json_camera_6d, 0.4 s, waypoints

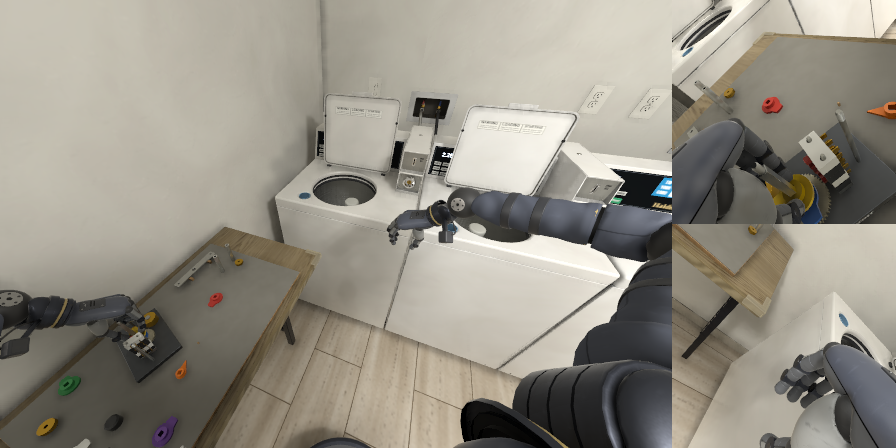R 209 59 697, 3 67 74, -90 -31 32, 39, tips 15 19 125, 21 74 126, 4 74 125, -12 74 122, -28 76 110. L -517 276 572, 11 81 57, -73 46 -51, 9, tips 15 -29 124, 16 -60 125, 7 -45 63, -10 -43 56, -22 -42 51. Base. Camera 1510, 0 -76 -65
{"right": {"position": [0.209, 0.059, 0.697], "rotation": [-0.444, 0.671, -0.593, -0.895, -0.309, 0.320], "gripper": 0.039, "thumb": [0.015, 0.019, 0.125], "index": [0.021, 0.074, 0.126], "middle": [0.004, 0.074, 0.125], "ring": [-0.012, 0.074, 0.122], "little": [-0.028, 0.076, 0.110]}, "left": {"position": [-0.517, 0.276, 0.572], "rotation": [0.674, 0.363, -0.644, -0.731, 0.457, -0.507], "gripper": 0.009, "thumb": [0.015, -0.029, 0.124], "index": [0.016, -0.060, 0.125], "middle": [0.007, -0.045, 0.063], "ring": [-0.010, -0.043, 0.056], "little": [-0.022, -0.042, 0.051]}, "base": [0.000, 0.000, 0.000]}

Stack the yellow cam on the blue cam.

{"right": {"position": [0.209, 0.059, 0.697], "rotation": [-0.444, 0.671, -0.593, -0.895, -0.309, 0.320], "gripper": 0.040, "thumb": [0.015, 0.019, 0.125], "index": [0.021, 0.075, 0.126], "middle": [0.004, 0.074, 0.125], "ring": [-0.012, 0.074, 0.122], "little": [-0.028, 0.076, 0.110]}, "left": {"position": [-0.517, 0.276, 0.572], "rotation": [0.674, 0.363, -0.644, -0.731, 0.458, -0.507], "gripper": 0.013, "thumb": [0.015, -0.025, 0.124], "index": [0.015, -0.064, 0.125], "middle": [0.007, -0.045, 0.063], "ring": [-0.011, -0.043, 0.056], "little": [-0.021, -0.042, 0.051]}, "base": [0.000, 0.000, 0.000]}
